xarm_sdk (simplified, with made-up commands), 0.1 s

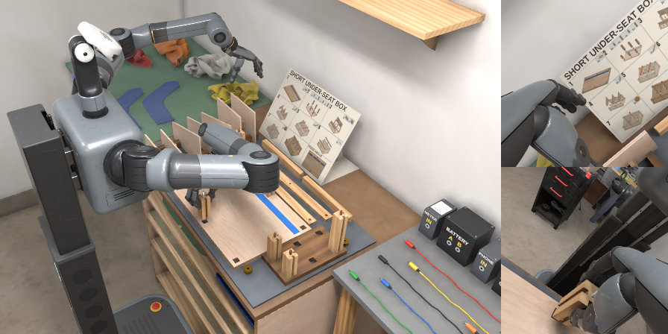R 302 -99 116, -1 0 -100, -100 0 1, 25, tips 16 25 123, 25 67 125, 6 67 124, -13 42 57. L 694 268 289, 0 1 -100, -100 10 0, 96, tips 17 13 122, 29 -106 123, 6 -107 125, -18 -107 121. Base. Camera -204 -1165 1196, 42 66 -62, 84 -54 1
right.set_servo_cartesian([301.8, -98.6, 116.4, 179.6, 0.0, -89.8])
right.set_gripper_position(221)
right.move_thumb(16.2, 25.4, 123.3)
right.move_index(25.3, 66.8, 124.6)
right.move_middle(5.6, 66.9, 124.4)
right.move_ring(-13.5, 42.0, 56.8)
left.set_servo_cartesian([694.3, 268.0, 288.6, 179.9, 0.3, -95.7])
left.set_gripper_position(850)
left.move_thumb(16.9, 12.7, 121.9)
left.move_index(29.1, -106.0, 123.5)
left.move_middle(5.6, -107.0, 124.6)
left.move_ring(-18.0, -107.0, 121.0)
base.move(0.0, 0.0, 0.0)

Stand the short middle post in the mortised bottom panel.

right.set_servo_cartesian([300.8, -99.1, 113.2, 180.2, -0.9, -89.4])
right.set_gripper_position(93)
right.move_thumb(20.2, 58.1, 111.2)
right.move_index(24.3, 49.0, 118.7)
right.move_middle(5.6, 50.1, 117.4)
right.move_ring(-13.4, 42.0, 56.7)
left.set_servo_cartesian([694.3, 267.8, 288.7, 179.9, 0.3, -95.7])
left.move_thumb(16.9, 12.7, 122.0)
left.move_middle(5.6, -106.9, 124.6)
